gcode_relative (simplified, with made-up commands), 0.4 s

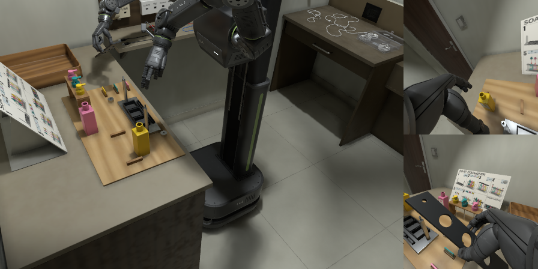R 464 -320 989, -10 57 -82, 98 18 0, 37, tips 13 12 105, 19 62 106, 5 62 105, -9 36 47, -18 35 43. L 452 126 1078, 16 -13 -98, -64 -76 0, 77, tips 13 6 104, 20 -84 106, 5 -85 105, -8 -35 54, -18 -32 50. Base. Camera 822 1047 1698, -41 -63 -66, -86 51 4

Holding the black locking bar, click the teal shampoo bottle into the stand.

T1 G91 G1 X-0.1 Y0.8 Z0.3 A0.0 B0.0 C0.0 S21.7
T2 G91 G1 X-8.8 Y78.7 Z45.1 A-5.1 B-4.7 C-20.0 S78.1
T2 M100 (ring) 0.7 1.1 1.4
